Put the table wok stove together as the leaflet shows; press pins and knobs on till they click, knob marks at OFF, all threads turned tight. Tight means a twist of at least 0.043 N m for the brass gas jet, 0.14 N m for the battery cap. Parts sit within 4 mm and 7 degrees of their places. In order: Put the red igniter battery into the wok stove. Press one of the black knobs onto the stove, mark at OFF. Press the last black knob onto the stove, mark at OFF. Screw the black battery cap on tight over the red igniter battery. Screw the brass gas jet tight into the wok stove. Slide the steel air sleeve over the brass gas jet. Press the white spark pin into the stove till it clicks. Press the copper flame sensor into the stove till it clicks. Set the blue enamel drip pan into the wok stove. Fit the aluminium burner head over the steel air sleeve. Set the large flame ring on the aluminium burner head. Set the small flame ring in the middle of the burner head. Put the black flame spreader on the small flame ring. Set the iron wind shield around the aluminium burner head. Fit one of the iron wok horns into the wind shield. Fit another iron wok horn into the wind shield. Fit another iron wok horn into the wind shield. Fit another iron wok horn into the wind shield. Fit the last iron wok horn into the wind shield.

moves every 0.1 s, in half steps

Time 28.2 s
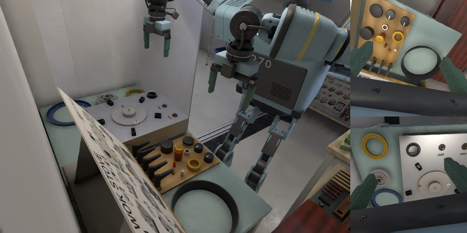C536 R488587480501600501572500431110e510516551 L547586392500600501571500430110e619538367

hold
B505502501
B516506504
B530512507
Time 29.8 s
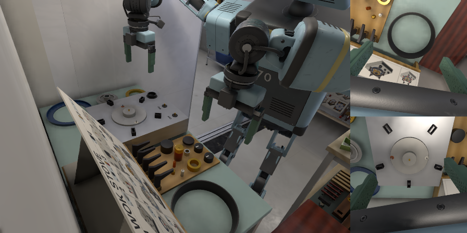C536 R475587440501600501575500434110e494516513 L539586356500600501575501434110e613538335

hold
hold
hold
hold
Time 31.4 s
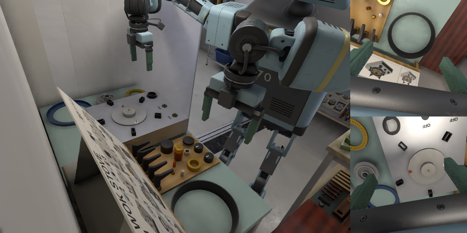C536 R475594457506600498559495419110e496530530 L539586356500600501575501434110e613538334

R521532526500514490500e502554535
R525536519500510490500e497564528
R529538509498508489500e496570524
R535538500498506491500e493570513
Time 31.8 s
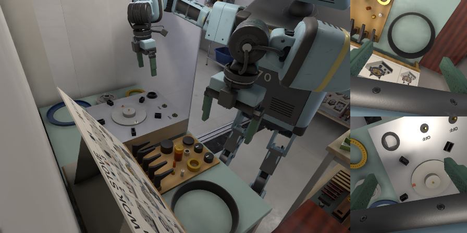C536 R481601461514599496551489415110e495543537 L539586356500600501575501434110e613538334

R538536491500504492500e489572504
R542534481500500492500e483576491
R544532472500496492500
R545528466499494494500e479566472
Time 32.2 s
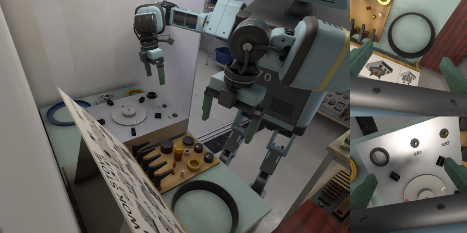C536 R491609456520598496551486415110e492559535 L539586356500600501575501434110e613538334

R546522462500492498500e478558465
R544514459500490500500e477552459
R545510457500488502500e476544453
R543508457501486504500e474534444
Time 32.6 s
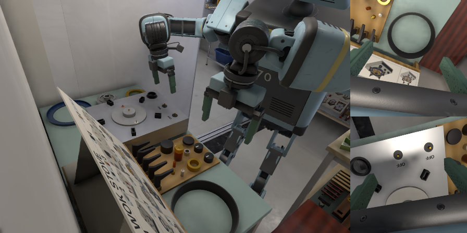C536 R499612448520598497557486419110e487571526 L539586356500600501575500434110e612538334

R538502460501486506500e476528443
R536500462500486508500e478522443
R533496465500486510500e480514443
R528494471500486510500e484506446
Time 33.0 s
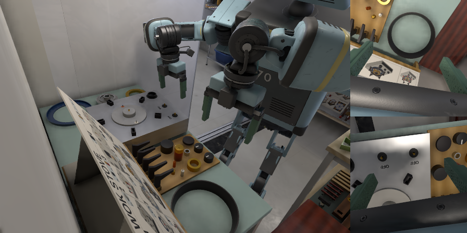C536 R507612440513599499566491426110e482576513 L539586356500600501575500434110e612538334

R525494474500488510500e485502450
R522494478500490510500e488498455
R518494481500490510500e489496459
R513494484500492510500e492494466
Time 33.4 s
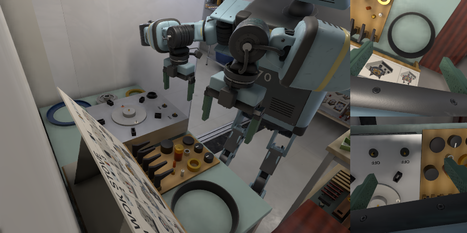C536 R512610435504600501574497432110e479575503 L539586356500600501575501434110e613538334

R510496490501494506500e495496475
R508494491499496504500e497496483
R505498495499498504500e496498491
hold
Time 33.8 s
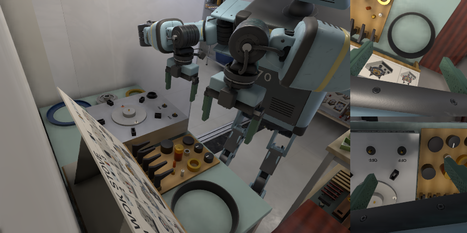C536 R514610433500600501575500434110e478574499 L539586356500600501575501434110e613538334

hold
hold
hold
R502518470500500500460e497500473 L524500472
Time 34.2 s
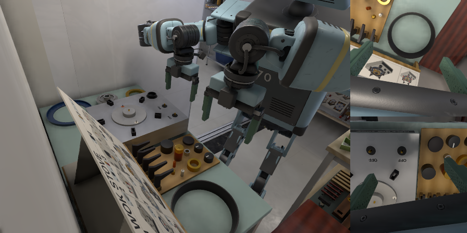C536 R514610433500600500575500434110e478574498 L539586356500600501575500434110e612538334

R502538437500498500460e497510438 L550500442
R505550409502496500460e500528414 L568502419
R507558396500496500460e508538404 L575502412
R506564391500498500469e516538403 L575500414
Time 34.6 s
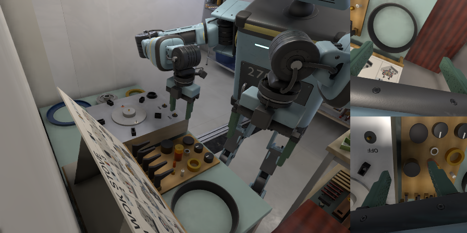C536 R515622412501600501577500436054e479579481 L554586338499600501575501434110e628540327

R505564395500498500500 L570500420
R505558409 L557500433
R503552429498498502500 L541500453
R501544462 L521500475
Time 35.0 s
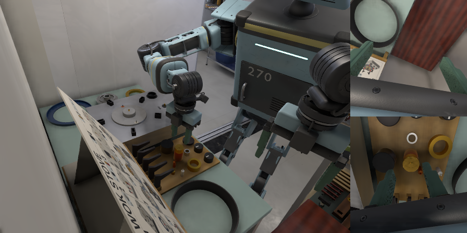C536 R516634394500600502578501437045e484586464 L565586325499600501575501434110e641542323

R500536488 L505500493
R498520500
R498506500
hold
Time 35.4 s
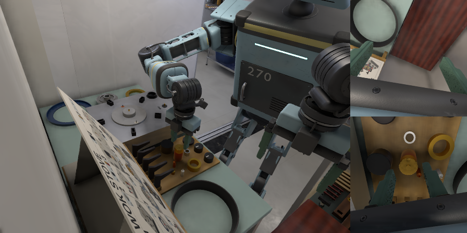C536 R516638394500600501578500437045e485588464 L565586325500600501575501434110e642542323

hold
R500506502
R500516502500500498500
R500530502
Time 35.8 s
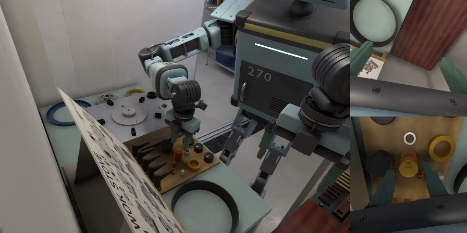C536 R516640394501600501578500437045e485589464 L565586325500600501575501434110e642542323

R500536500
R500524500
hold
hold
hold
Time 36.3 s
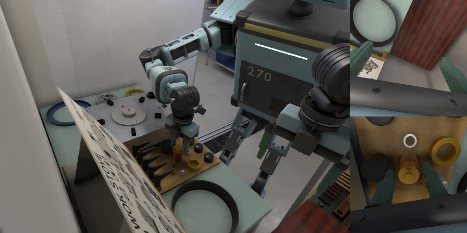C536 R516644394501600501578500437045e486592465 L565586325500600501575501434110e642542323

R500500500500500500460
R500500500500500500460
R500500500500500500460
R500500500500500500490
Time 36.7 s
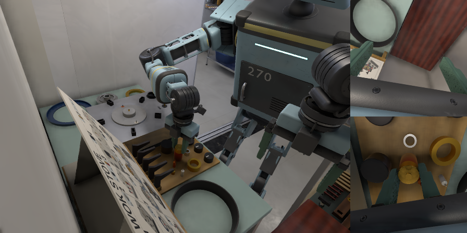C536 R516644394501600501578500437032e486592465 L565586325500600501575501434110e642542323

R500484500500500500490
R500452500500500500490
R497418506e484460497
R494392519e478448506
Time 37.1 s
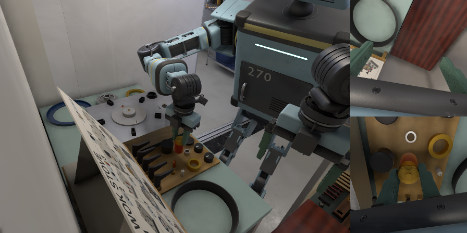C536 R515632395501600501578500437032e484587464 L565586325500600501575501434110e642542323

R483398548e475452536
R466426583e473460578
R457458610
R452480623
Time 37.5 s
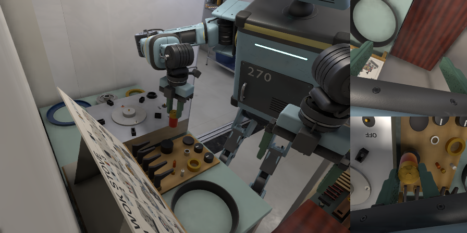C536 R508617414501600500578500437032e478578480 L565586325500600501575501434110e642542323

R450494625
R450496625
R452496625
R450496625
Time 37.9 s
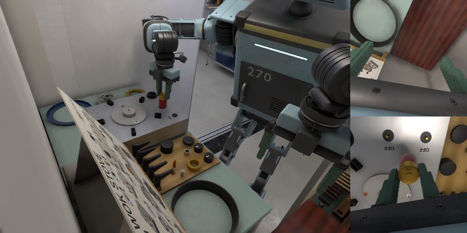C536 R497616442501600501578500437032e481571513 L565586325500600501575501434110e642542323

R450496625
R450496623
R456498614
R464502595
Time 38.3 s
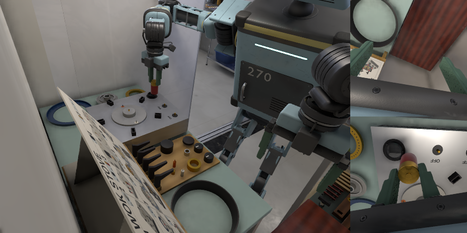C536 R487616467501600501578500437032e496556541 L565586325500600501575501434110e642542323

R474512564e546468545
R487524528e519494520
R497524506
R500512498
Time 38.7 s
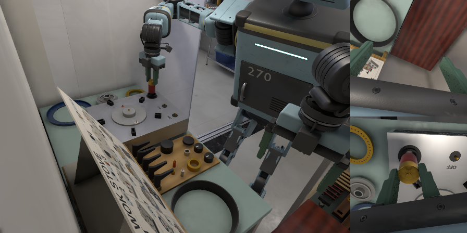C536 R484620473501600501578500437032e502552546 L565586325500600501575501434110e642542323

hold
hold
hold
R500500500
R500504498500500502500
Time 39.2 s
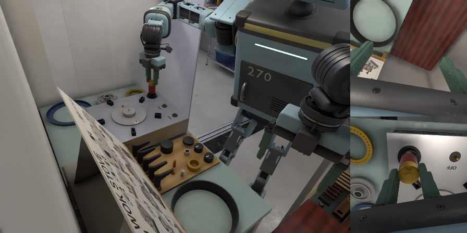C536 R484621473501600501578500437032e502552546 L565586325500600501575501434110e642542323

R500508498
R500508500
R500510500
R500510500
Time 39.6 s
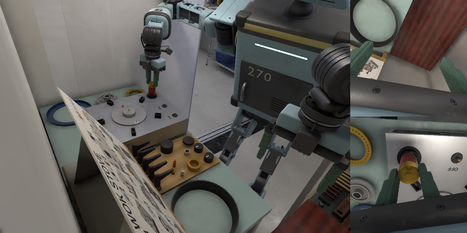C536 R485623473500600501578500437032e502553546 L565586325500600501575501434110e642542323

R500510500
R500510500
R500512500
R500510500
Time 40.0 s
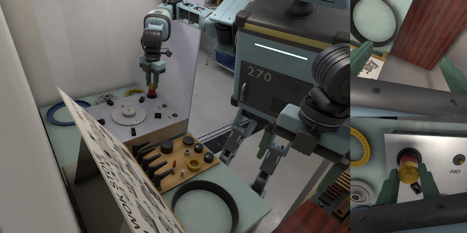C536 R484626473500600501578500437032e501553546 L565586325500600501575501434110e642542323

R500510500
R500510500
R500510500
R500510500
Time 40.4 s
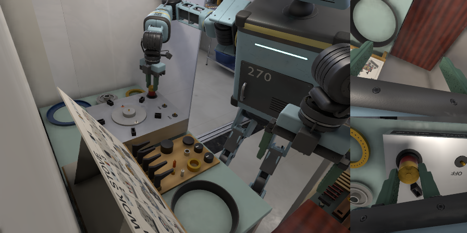C536 R484628473500600501578500437032e501553545 L565586325500600501575501434110e642542323

R500512500
R500512500
R500510500
R500510500
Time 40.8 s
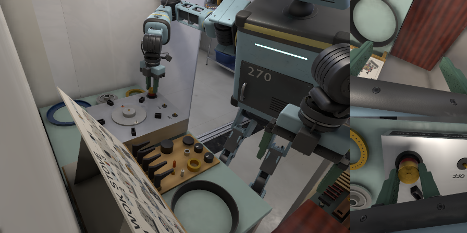C536 R484630473500600501578500437032e500554545 L565586325500600501575501434110e642542323

R500510500
R500510500
R500510500
R500510500
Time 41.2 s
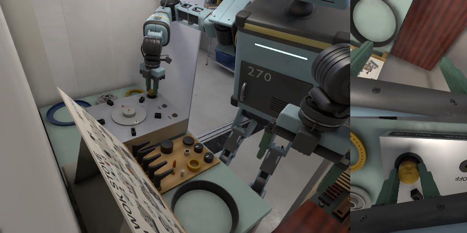C536 R484633473500600501578500437032e500554544 L565586325500600501575501434110e642542323

R500510500
R500510500
R500506500
L500500500
R500500500
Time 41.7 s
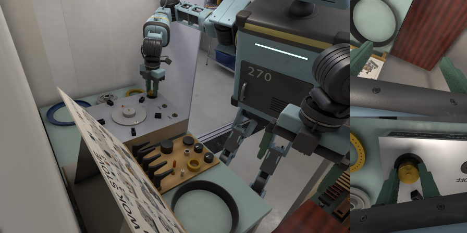C536 R484634473500600501578500437032e499554544 L565586325500600501575501434110e642542323

hold
hold
hold
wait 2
R500500502500500500516
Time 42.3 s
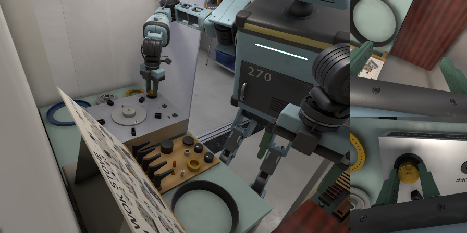C536 R484634473500600501578500437032e499554544 L565586325500600501575501434110e642542323

hold
hold
hold
R500494500
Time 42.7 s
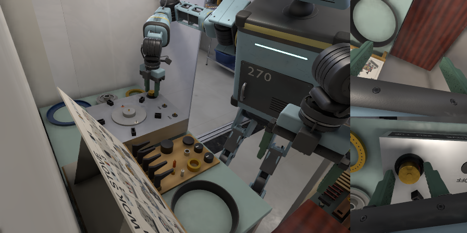C536 R484634473500600501578500437048e499554544 L565586325500600501575501434110e642542323

R502482500
R513472484
R530472459
R551482432
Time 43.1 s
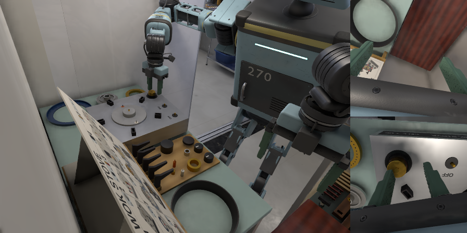C536 R489628467500600501578500437048e498555542 L565586325500600501575501434110e642542323

R568496409
R576506398
R578508397
R578508397e449574368
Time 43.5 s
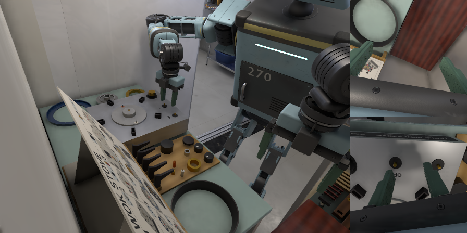C536 R506629445500600501578501437048e485571522 L565586325500600501575501434110e642542323

R581508395e462566356
R581510395e477562349
R581510395
R578508397
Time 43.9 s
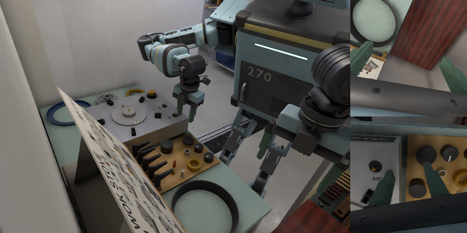C536 R523631422500600501578501437048e480585489 L565586325500600501575501434110e642542323

R578508397
R580512397e534522364
R580516397e536498371
R565530414e537502401
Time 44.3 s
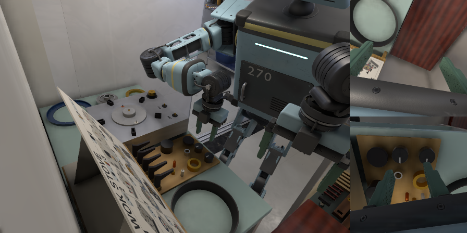C536 R541634400500600501578501437048e487589458 L565586325500600501575501434110e642542323

R543552445e531522445
R521558473
R506548491
R498530498
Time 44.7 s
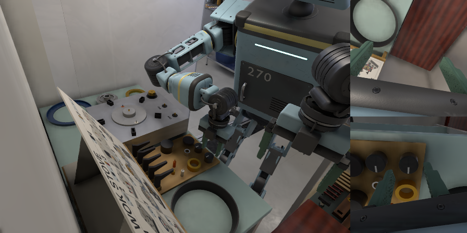C536 R545645395500600501578501437048e493594450 L565586325500600501575501434110e642542323

R498514502
R500502500498500500500
R500500500
hold
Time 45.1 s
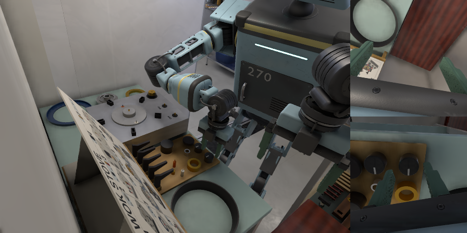C536 R545646395500600500578500437048e493595451 L565586325500600501575501434110e642542323

R500506502
R502514500
R500522500
R500526500
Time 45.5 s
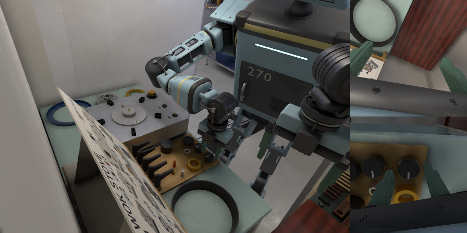C536 R545649395500600500578500437048e493596452 L565586325500600501575501434110e642542323

R500526500498500500500
R500524500
R500516500
R500506500
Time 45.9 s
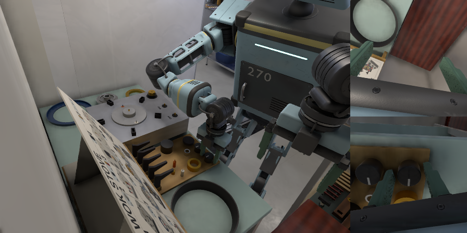C536 R545654395501600500578499437048e494599453 L565586325500600501575501434110e642542323

hold
hold
R500500500500500500460
R500500500500500500460
R500500500500500500460
